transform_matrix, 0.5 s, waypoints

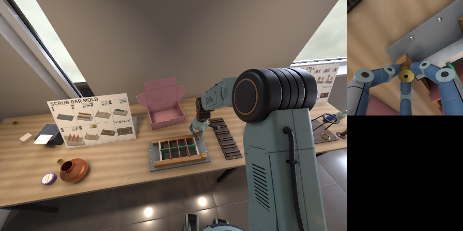R 486 134 73, 0 0 -100, -68 73 0, 20, tips 0 -17 146, 17 8 146, -15 10 146. Base. Head 8 50. Camera 49 220 746, 64 9 -77, 14 -99 0
matrix: -0.730 -0.684 -0.001 0.486 -0.684 0.730 -0.003 0.134 0.003 -0.001 -1.000 0.073; gripper: 0.020; thumb: 0.000 -0.017 0.146; index: 0.017 0.008 0.146; middle: -0.015 0.010 0.146
base: 0.000 0.000 0.000
head: 0.141 0.871

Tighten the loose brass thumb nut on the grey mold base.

matrix: -0.945 0.328 0.003 0.487 0.328 0.945 -0.002 0.135 -0.003 -0.001 -1.000 0.074; gripper: 0.005; thumb: 0.000 -0.006 0.141; index: 0.002 0.003 0.139; middle: -0.005 0.002 0.140
